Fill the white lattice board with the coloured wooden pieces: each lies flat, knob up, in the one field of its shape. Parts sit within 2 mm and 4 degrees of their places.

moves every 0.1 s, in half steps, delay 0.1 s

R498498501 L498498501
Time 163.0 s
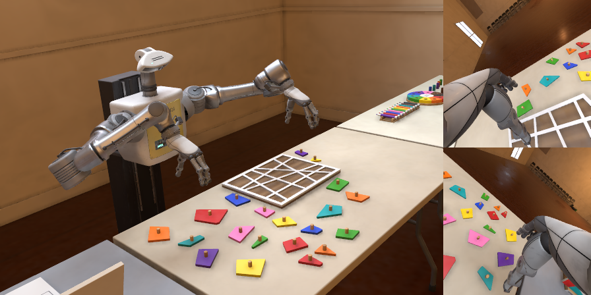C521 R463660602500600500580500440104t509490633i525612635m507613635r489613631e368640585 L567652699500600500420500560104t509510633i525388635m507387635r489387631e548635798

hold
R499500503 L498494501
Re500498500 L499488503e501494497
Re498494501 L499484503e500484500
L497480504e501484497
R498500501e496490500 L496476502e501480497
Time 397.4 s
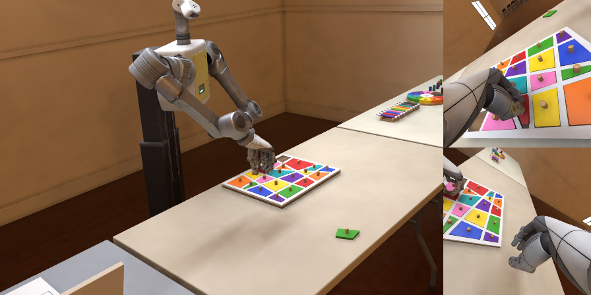C521 R523678644500600500593500536023t515531634i526570635m507570635r489543571e435571620 L529714738500600500408500540005t517461634i525441636m506439635r489456568e521678834

hold
hold
L499488503
L499478503500498500500e510494492
L498478508500496500500
L498488513500494500500
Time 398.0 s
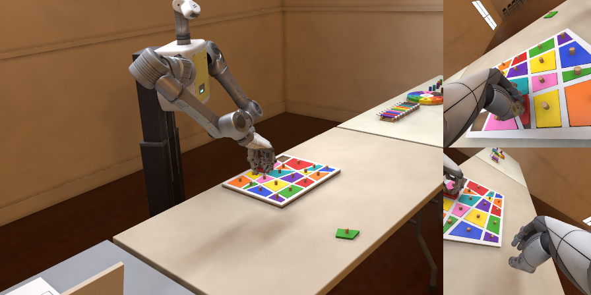C521 R523678644500600500593500536023t515531634i526570635m507570635r489543571e435571620 L529711738500600500408500539005t517461635i526441636m506439635r489456567e522677834

L499494510
L497496504500498500500
hold
hold
L499504503499502507500
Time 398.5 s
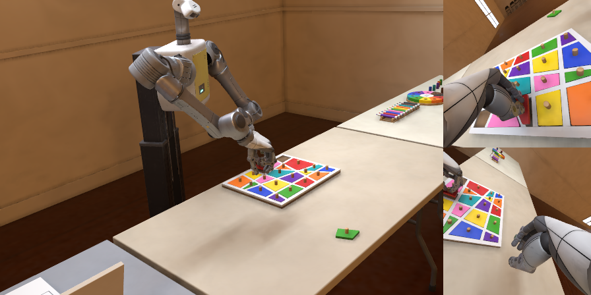C521 R523678644500600500593500536023t515531634i526570635m507570635r489543571e435571620 L529710739500600500407500537005t517461635i526441636m506439635r489456567e521678834

L500508504499504514500
L505508504496504518500
L504506503496502518500
L504506503498500513500
L504506503499500507500
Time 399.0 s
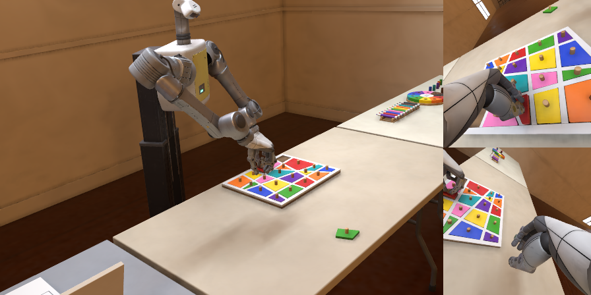C521 R523678645500600500593500536023t515531634i526570635m507570635r489543571e435571620 L529712739486599498409487539005t517461635i526441636m506439635r489456567e522677837

L505506504
L506504506499500498500
L500506504500500491500
L494508501501500481500
L490510499504500477500e498504488
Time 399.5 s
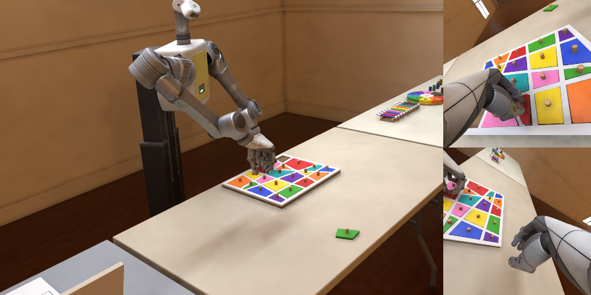C521 R523677645500600500593500536023t515531634i526570635m507570635r489543571e435571620 L530714740491600498408492539005t517461635i525441636m506439635r489456567e521678837

L490510499503500480500
L494506501500500488500t500495499i500502499m501500500r500499499
Lt500495499
Lt499495499m500501500
Lt499496498
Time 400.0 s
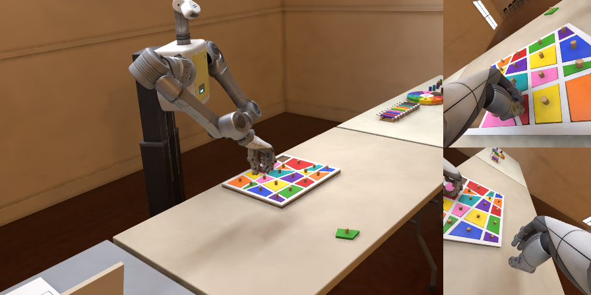C521 R523678645500600500593500536023t515531634i526570635m507570635r489543571e435571620 L529716740500600500408500539005t517461634i526441636m507438636r489455567e520678836

Lt500497499
Lt500499500i500501500m500501500
L498500501t500500501i500499500m501500500
Lt500501500m501499500
Li500498500m500498500
Lt500502500
Lt499504500i500497500m500497500
Lt499507500i500493500m500493500r500501501
Lt498510499i500491499m500491499r500501503
Lt499509499m500494500r500501504
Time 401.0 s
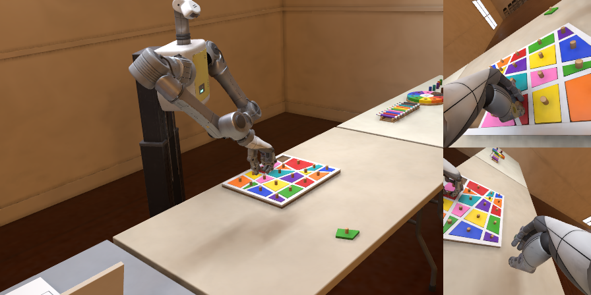C521 R523678644500600500593500536023t515531634i526570635m507570635r489543571e435571620 L529716739500600500408500539017t516466635i526434636m507432636r489456567e520678836

Lt499507499i500497500m500499500
Lt500499500
L499496503r500500501
L499484503
L499466503t500498500
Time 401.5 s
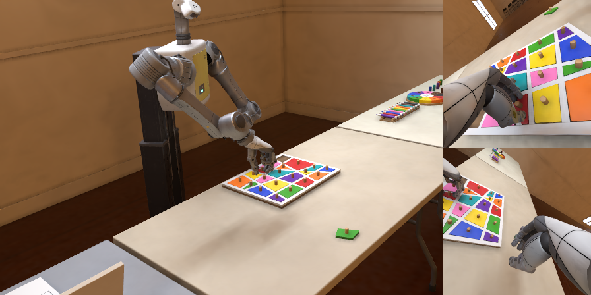C521 R523678645500600500593500536023t515531634i526570635m507570635r489543571e435571620 L529716740500600500408500539025t515471634i526429635m507429635r489457571e520678836

L498448501
L498440501e519490480
L498448501
L499460503
L499478503
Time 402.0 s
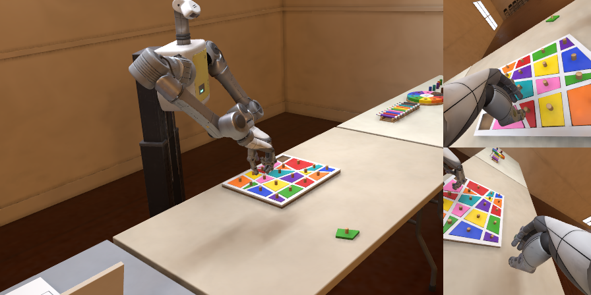C521 R523678644500600500593500536023t515531634i526570635m507570635r489543571e435571620 L529703739500600499408500539024t515469634i526429635m507429635r489457571e524677833

hold
hold
hold
B500500498
B501498490
B503495479
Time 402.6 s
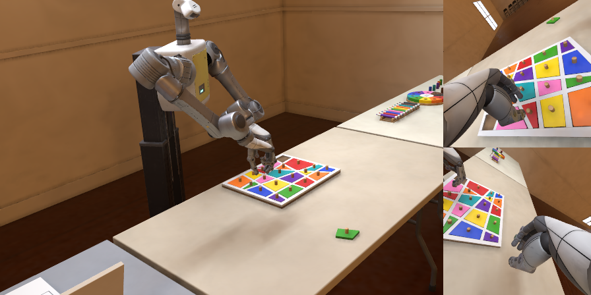C521 R523678644500600500594500535023t515531634i526570635m507570635r489543571e433571620 L529701739500600500408500539024t515469634i526429635m507429635r489457571e524677831

B505493468
B506490459
B507488449
B508486441
B509485433
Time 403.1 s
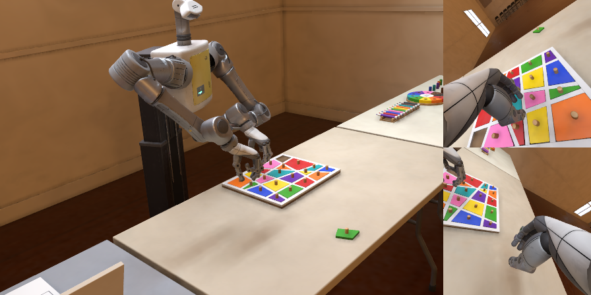C521 R504678627500600500598500521023t515531634i526570635m507570635r489543571e409571617 L524701720500600500415500553024t515469634i526429635m507429635r489457571e534677809

B509483428
B510482424
B510482421
B510482420
B510481421
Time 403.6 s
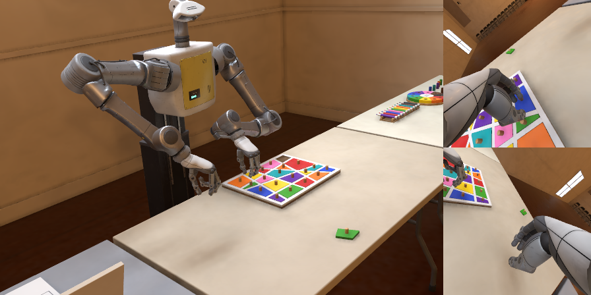C521 R462678604500600500600500493023t515531634i526570635m507570635r489543571e367571621 L508701688500600500433500574024t515469634i526429635m507429635r489457571e542677770

R500496504 L500498504500500500500 B510482423
L499498503 B510483427
B509484432
B508486438
B507488446
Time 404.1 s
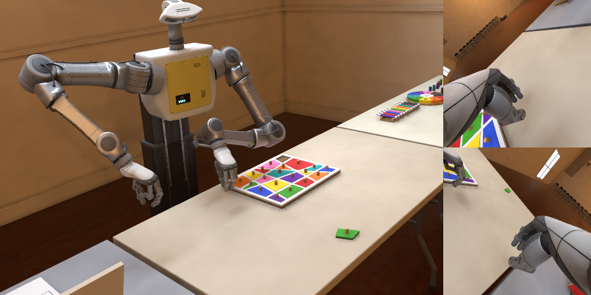C521 R417678593500600500594500467023t515531634i526570635m507570635r489543571e331571634 L483701662500600500455500589024t515469634i526429635m507429635r489457571e539677733

B506490456
B505492466
B503495476
B502497487
hold
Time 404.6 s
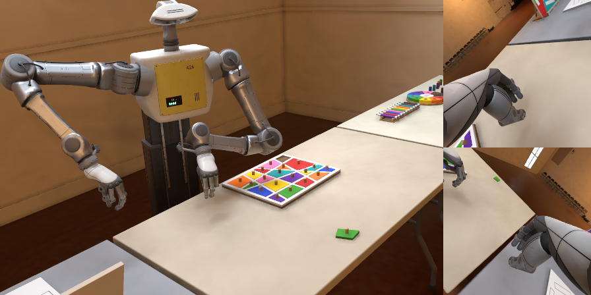C521 R394678593500600500589500454023t515531634i526570635m507570635r489543571e317571643 L469701652500600500468500595024t515469634i526429635m507429635r489457571e535677717

hold
hold
hold
hold
L518500495
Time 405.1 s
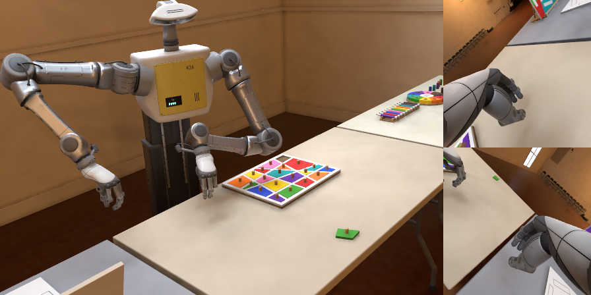C521 R394677593500600500589500454023t515531634i526570635m507570635r489543571e317571643 L469701652500600500468500595024t515469634i526429635m507429635r489457571e535677717

L537500489
L559500479
L574500473
L591500466e567464514
L600502461e571458513
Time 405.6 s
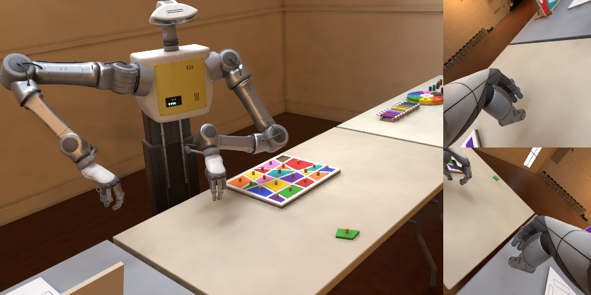C521 R394677593500600500589500454023t515531634i526570635m507570635r489543571e317571643 L483702646500600500468499595024t515469634i526429635m507429635r489457571e547671720

L605502458e567458518
L606502460e559460520
L606500460e555458518
L603500459e549458514
L603500459e543460513
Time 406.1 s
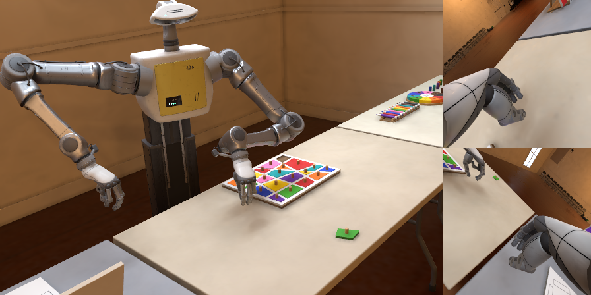C521 R394677593500600500589500454023t515531634i526570635m507570635r489543571e317571643 L511703634500600501468499595024t515469634i526429635m507429635r489457571e563660725

L606502460e540460510
L606502460
L604500461
L604500461
L603502459
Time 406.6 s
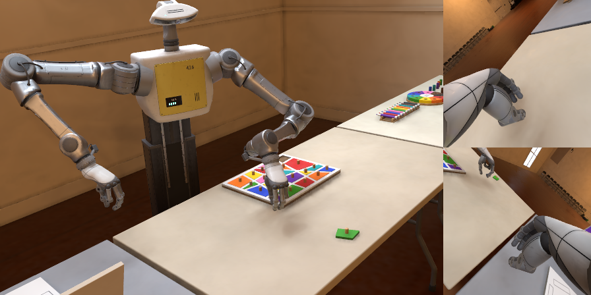C521 R394677593500600500589500454023t515531634i526570635m507570635r489543571e317571643 L539703623500600501468499595024t515469634i526429635m507429635r489457571e572650726

L603502459499502498500
L603502459e515466482
L604502461e513466477
L604502461e505472472
L603506459e499476464
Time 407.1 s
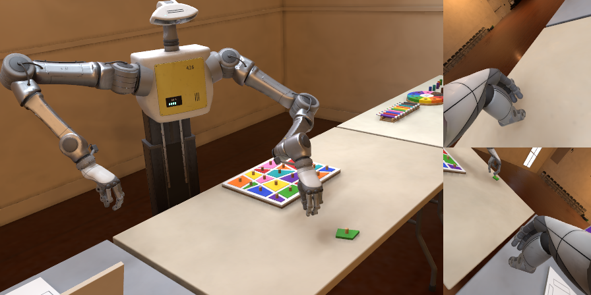C521 R394677593500600500589500454023t515531634i526570635m507570635r489543571e317571643 L567704611500600501469499595024t515469634i526429635m507429635r489457571e576641721

L600512461e492480456
L586518466e487486455
L570520473
L548522483
L527522492
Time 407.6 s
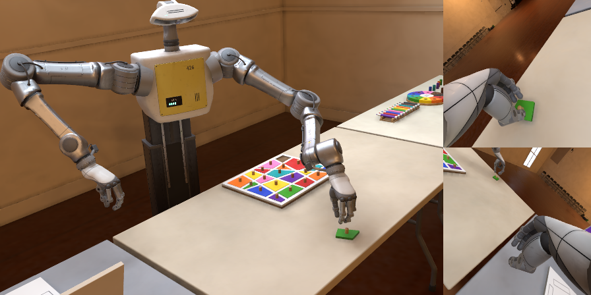C521 R394677593500600500589500454023t515531634i526570635m507570635r489543571e317571643 L590708602499600500469499595024t515469634i526429635m507429635r489457571e573637711

L510516497
L503504501
hold
hold
hold
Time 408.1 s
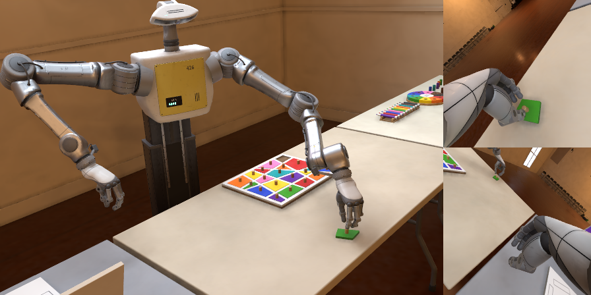C521 R394677593500600500589500454023t515531634i526570635m507570635r489543571e317571643 L593711601500600500469500595024t515469634i526429635m507429635r489457571e572638710

hold
L498500501
L496500502
hold
L499498503
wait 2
L502508504t500498500i500504500m500504500
L503518505t501496500i500505500m500505500
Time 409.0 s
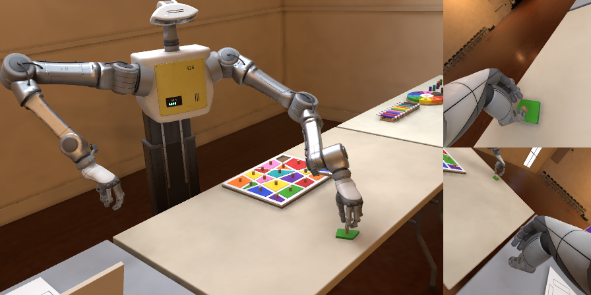C521 R394677593500600500589500454023t515531634i526570635m507570635r489543571e317571643 L592712600500600500469500595024t515469634i526430635m507429635r489457571e571638709

L503526505i500505500m500505500
L502526504t500497501i499506500m500505500
L502522504t500497501i500505500m500505500
L499514503t501496500i500506500m500506500
L499506503t501494500i500506500m500506500
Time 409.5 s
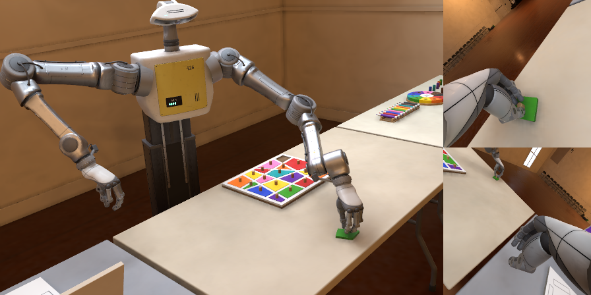C521 R394677593500600500589500454023t515531634i526570635m507570635r489543571e317571643 L593718601500600500469500595011t516465635i526438636m507437636r489457571e569641708

Lt501494500i500506500m500506500
Lt500496499i499502499m499502499r500500499
Lr500500498
Lr500500497
Lr500500497
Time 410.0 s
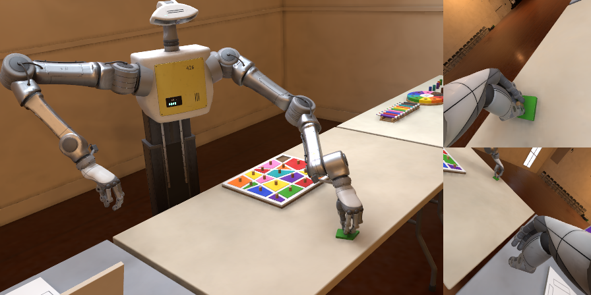C521 R394677593500600500589500454023t515531634i526570635m507570635r489543571e317571643 L593719601500600500469500595005t516462635i526441636m506441636r489456570e569641708

L500496504r500499498
L500480504
L499462510498502501500
L496448530498510501500
L491442555500518500500
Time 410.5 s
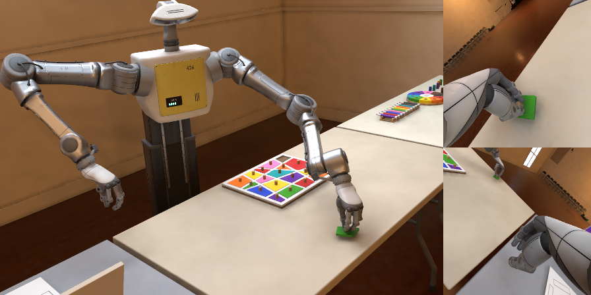C521 R394678593500600500589500454023t515531634i526570635m507570635r489543571e317571643 L592714602500600500470500596005t516462635i526441636m506441636r489456567e573639713

L485448581500526500500e558456580
L480460600501532502500
L477476611501536502500
L476486614501536502500t499496499r500500499
L476494614502538504500t499496499
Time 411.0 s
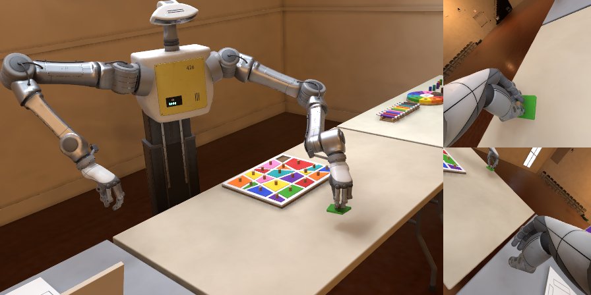C521 R394677593500600500589500454023t515531634i526570635m507570635r489543571e317571643 L588703625501600499497501600005t516462635i526441636m506441636r489456567e587628739

L476498614502538504500t499496499
L477500615502538504500t499496499
L476500614501538502500t499496499
L476500614501538502500t499496499
L476500614501538502500t499496499
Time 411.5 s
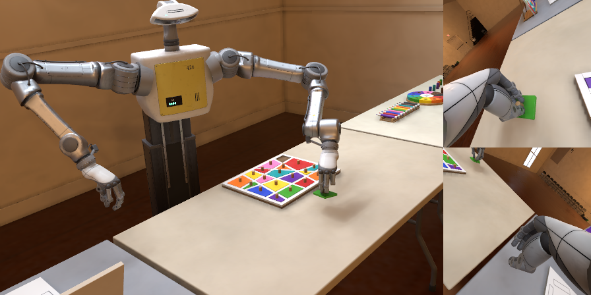C521 R394677593500600500589500454023t515531634i526570635m507570635r489543571e317571643 L581703655501600499531500595005t516462635i526441636m506441636r489456566e591613760

L477500615501538502500t499496499
L476500614502538504500t499496499
L476498614504538503500t499496499
L476498614503538501500t499497499e493458550
L476500614501538502500t499497499e491462546
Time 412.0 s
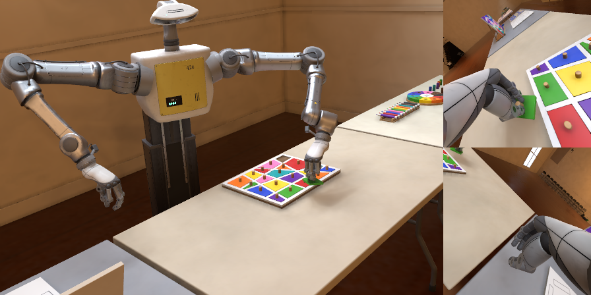C521 R394677593500600500589500454023t515531634i526570635m507570635r489543571e317571643 L575703685501600500561500579005t516462635i526441636m506441636r489456566e590600776

L475500612501538502500t499496499
L476500614501538502500t499496499
L476500614503538501500t499496499
L478500613503538501500t499496499
L476500614501538502500t499496499
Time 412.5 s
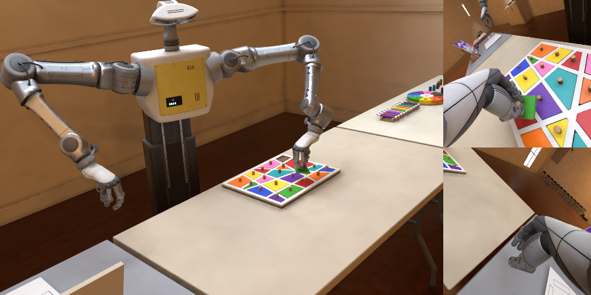C521 R394677593500600500589500454023t515531634i526570635m507570635r489543571e317571643 L569703715501600499585500553005t516462635i526441636m506441636r489456566e587589788

L478498613501538502500t499496499
L476498614503538501500t499497499
L476500614503538501500t499497499
L476502614501538502500t499496499
L478508613501536502500t499496499
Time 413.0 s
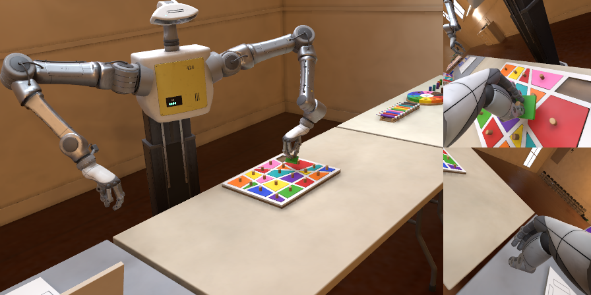C521 R394677593500600500589500454023t515531634i526570635m507570635r489543571e317571643 L563703745500600499598500521006t516462635i526441636m506441636r489456566e582579794

L478512610502536499500t499496499
L481518595502532499500t499496499
L482524576503526501500t499496499
L488528552500516500500t499497499
L494526531500510500500t499497499
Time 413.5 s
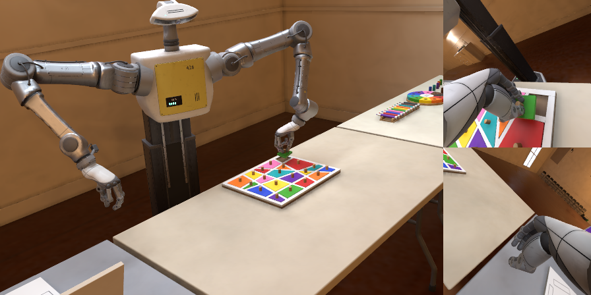C521 R394677593500600500589500454023t515531634i526570635m507570635r489543571e317571643 L558708769500600500600500493005t516462635i526441636m506441636r489456566e581578797

L497516515t499496499
Lt499496499
Lt499496499
Lt499497499
L498498501502502499500t499497499
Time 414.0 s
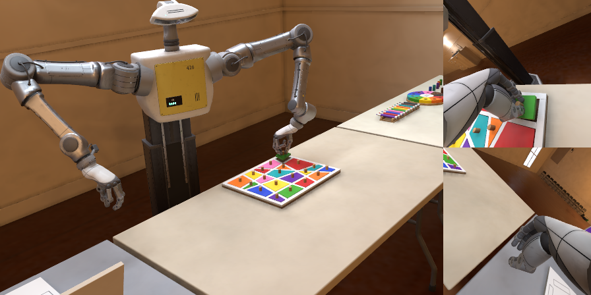C521 R394677593500600500589500454023t515531634i526570635m507570635r489543571e317571643 L557711772500600500600500490005t516462635i526441636m506441636r489456566e581580797

L498502501504504500500t499496499
L498504501509506500500t499496499
L500506500512506500500t499496499
L500504500512506500500t499497499
L499506498507502501500t499497499
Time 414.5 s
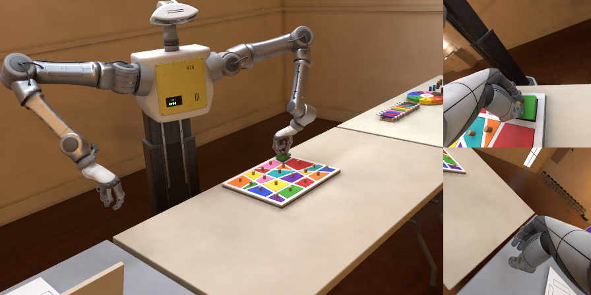C521 R394677593500600500589500454023t515531634i526570635m507570635r489543571e317571643 L557712772500600508599502486005t516462634i526441636m506441636r489456566e582584796

L499506498503500501500t499496499
L500506496t499496499
L499506494t499496499
L498508496495500498500t499497499
L497508504488500500500t499497499
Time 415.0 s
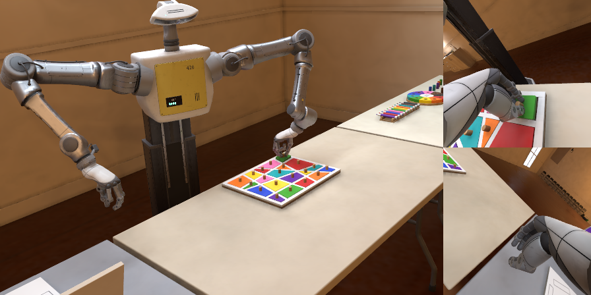C521 R394677593500600500589500454023t515531634i526570635m507570635r489543571e317571643 L557714771499600508599502486005t516462634i526440636m506441636r489456566e583586796

L499510507486500499500t499497499
L499510507488500500500t499497499
L498506505495500498500t499497499
L499500503t499497499
Lt499497499
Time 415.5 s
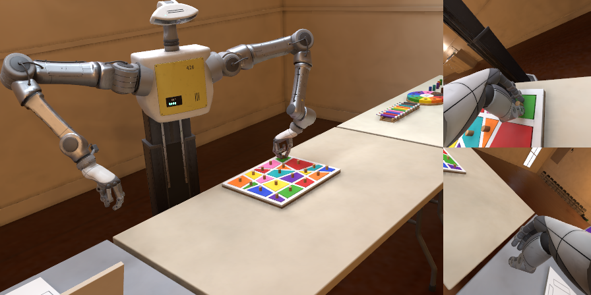C521 R394677593500600500589500454023t515531634i526570635m507570635r489543571e317571643 L557716772500600501599500486005t516462634i526441636m506441635r489456566e582585797

Lt499496499
Lt499497499i500501499m500500499
Lt500499500i500501500m500500499
Lt500501500i500499500m500500501
Lm500500501
Lt500501500i500499500m500499500
Lt500501500i500499500m500498500
Lt499503500i500497500m500496500
Lt499506500i500491500m500491500r500500502
Lt499506500i500490500m500491500r500501503
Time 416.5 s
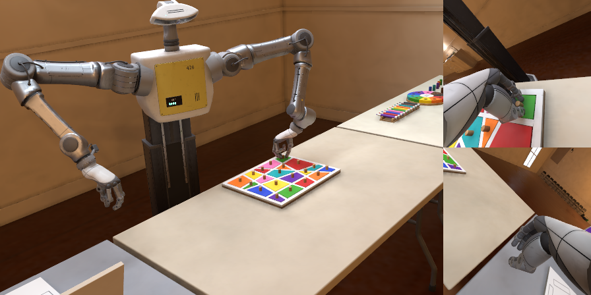C521 R394677593500600500589500454023t515531634i526570635m507570635r489543571e317571643 L557716772500600501599500486015t516467634i526436636m506435636r489456567e582585797

Li500493500r500501504
Li500498500
hold
L498496501t500499500r500500501
L498484501
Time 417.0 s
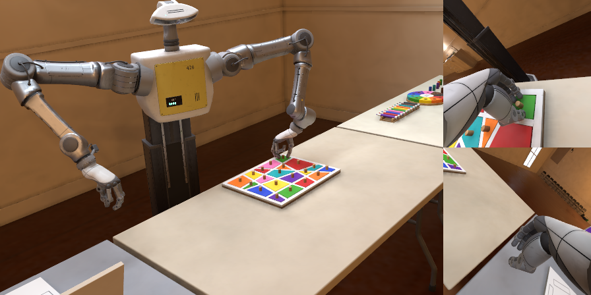C521 R394677593500600500589500454023t515531634i526570635m507570635r489543571e317571643 L557716772500600501599500486025t515470634i526429636m506430636r489457571e582585797

L500466500
L501448490
L501436477498500501500
L505428456m501500500
L507428439
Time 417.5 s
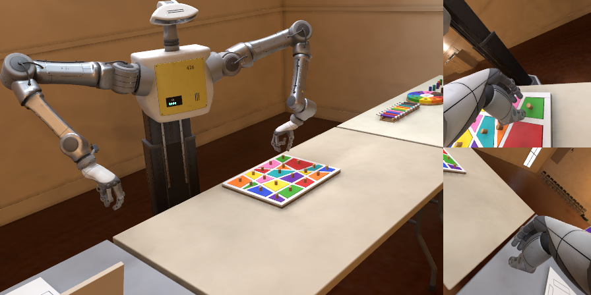C521 R394677593500600500589500454023t515531634i526570635m507570635r489543571e317571643 L558702766500600500599500486024t515469634i526429636m507429636r489457571e580573796

L509430429
L511434428
L509444433
L509454445
L506464458
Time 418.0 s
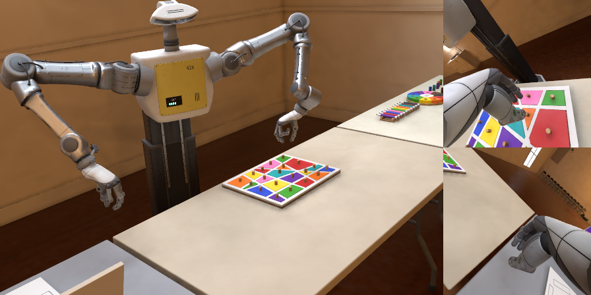C521 R394677593500600500589500454023t515531634i526570635m507570635r489543571e317571643 L560685749500600500599500485024t515469634i526429636m507429636r489457571e579568795

L505474472
L501488486
hold
hold
hold
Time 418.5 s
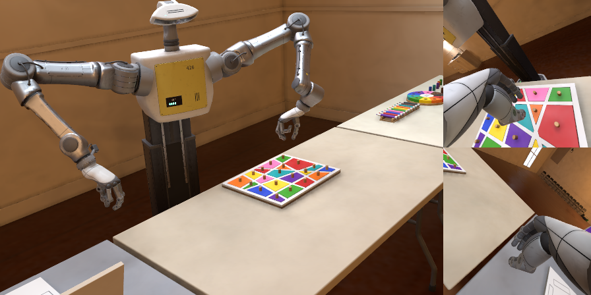C521 R394677593500600500589500454023t515531634i526570635m507570635r489543571e317571643 L561682744500600500599500486024t515469634i526429636m507429636r489457571e579568794

hold
hold
hold
hold
hold
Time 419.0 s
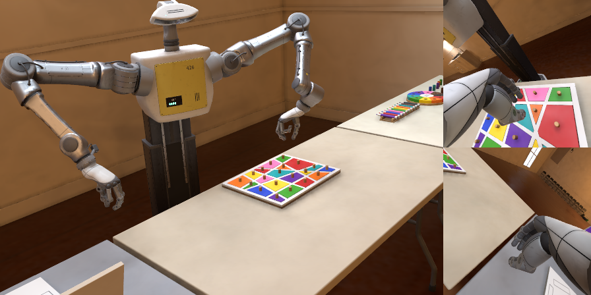C521 R394677593500600500589500454023t515531634i526570635m507570635r489543571e317571643 L561682744500600500599500486024t515469634i526429636m507429636r489457571e579568794

hold
hold
hold
hold
hold
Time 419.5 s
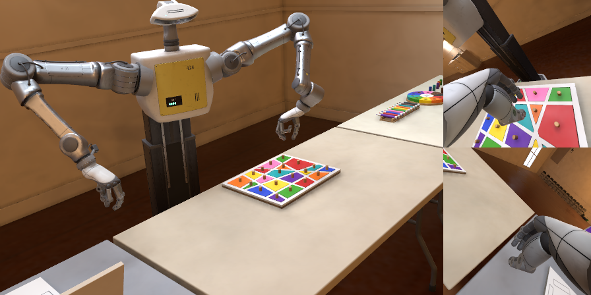C521 R394677593500600500589500454023t515531634i526570635m507570635r489543571e317571643 L561682744500600500599500486024t515469634i526429636m507429636r489457571e579568794

done
